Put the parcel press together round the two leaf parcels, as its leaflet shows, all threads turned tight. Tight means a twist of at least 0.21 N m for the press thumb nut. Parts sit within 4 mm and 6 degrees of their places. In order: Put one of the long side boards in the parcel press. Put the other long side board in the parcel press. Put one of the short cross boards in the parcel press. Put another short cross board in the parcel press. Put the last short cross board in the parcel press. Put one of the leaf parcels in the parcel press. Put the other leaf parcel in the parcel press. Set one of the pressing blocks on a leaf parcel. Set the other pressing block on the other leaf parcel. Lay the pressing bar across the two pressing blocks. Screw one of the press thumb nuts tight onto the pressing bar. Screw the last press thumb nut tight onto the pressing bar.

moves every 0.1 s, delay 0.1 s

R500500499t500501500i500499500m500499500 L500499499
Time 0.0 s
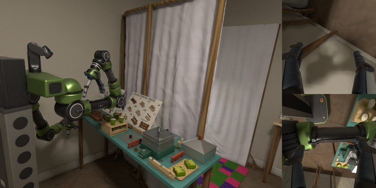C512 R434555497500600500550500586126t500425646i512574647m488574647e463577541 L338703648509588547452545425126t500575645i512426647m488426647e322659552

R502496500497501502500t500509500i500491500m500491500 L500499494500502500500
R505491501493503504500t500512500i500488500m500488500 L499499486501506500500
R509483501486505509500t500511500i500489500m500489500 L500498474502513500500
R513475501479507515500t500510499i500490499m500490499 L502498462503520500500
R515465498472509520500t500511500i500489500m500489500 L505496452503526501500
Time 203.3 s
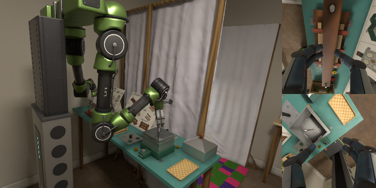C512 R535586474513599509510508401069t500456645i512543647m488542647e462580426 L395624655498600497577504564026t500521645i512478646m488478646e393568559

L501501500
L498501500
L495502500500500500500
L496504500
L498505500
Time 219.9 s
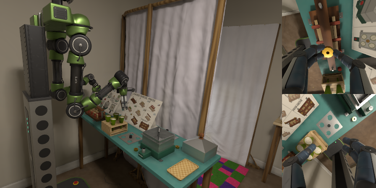C512 R475586543513599509511507401069t500456645i512543647m488542647e403580494 L394611656500600500590500544019t500518644i512482646m488481646e337580577

B500547500
B500541500
Lt500482493i500518493m500518493 B500534500
B500526500
B500517500
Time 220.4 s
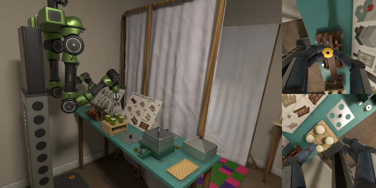C512 R461586559513599509511507401069t500456645i512543647m488542647e389580510 L380611672500600500590500544019t500518644i512482646m488482646e323580593

B500508500
hold
hold
hold
hold
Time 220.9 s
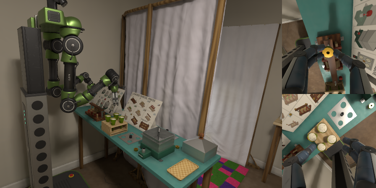C512 R461586560513599509511508401069t500456645i512543647m488542647e388580512 L380610672500600500590500544019t500518644i512482646m488482646e322580594

hold
L500503499499500501500
L502506496498500503500
L502511496
L501514497
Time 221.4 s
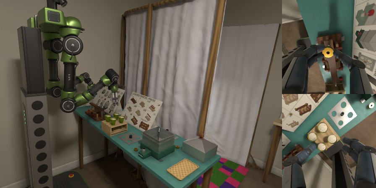C512 R460586560513599509511508401069t500456645i512543647m488542647e388580512 L380612672497600499590503544019t500518644i512482646m488482646e322580595

L500511498
hold
L499502499
hold
hold
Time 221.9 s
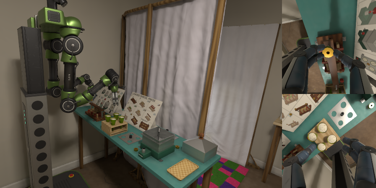C512 R460586560513599509511508401069t500456645i512543647m488542647e388580512 L380615672497600498590503544019t500518644i512482646m488482646e322580594

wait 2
L499501499
L500503498
L500505498500501501500
L500506498
L500506498
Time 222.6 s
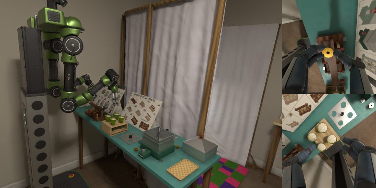C512 R460586560513599509511508401069t500456645i512543647m488542647e388580512 L380617671496600498590504543019t500518644i512482646m488482646e322580594

L500507499
L500507499
L499507499
L499507499
L499507499
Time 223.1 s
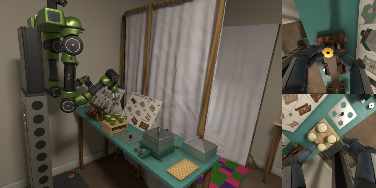C512 R460586560513599509511508401069t500456645i512543647m488542647e388580512 L380620671496600498590504543019t500518644i512482646m488482646e321580593

L500506499
hold
hold
hold
L499500499
hold
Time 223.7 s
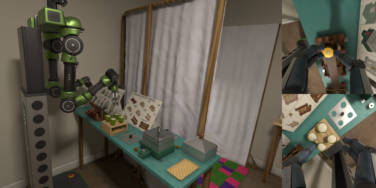C512 R460586560513599509511508401069t500456645i512543647m488542647e388580512 L380622671496600498590504543019t500518644i512482646m488482646e321580593

hold
L499497499
L499494499
L500491499
L500488499
L500486499
L499485499
